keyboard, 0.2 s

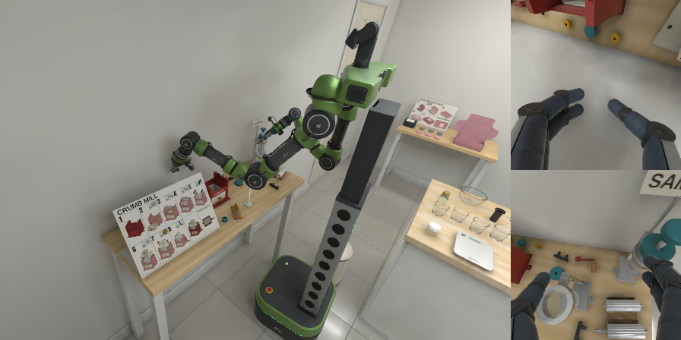R 131 709 1501, -59 76 26, 41 0 91, 121, tips 0 -70 145, 12 69 146, -12 69 147. L -308 763 1175, -13 77 63, -61 44 -66, 30, tips 0 24 146, 12 -23 147, -12 -23 147. Base. Camera 981, 6 53 84, 99 -11 0

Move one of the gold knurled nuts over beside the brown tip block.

R> x1 L> d1 f21 w6 k5 e6 j1
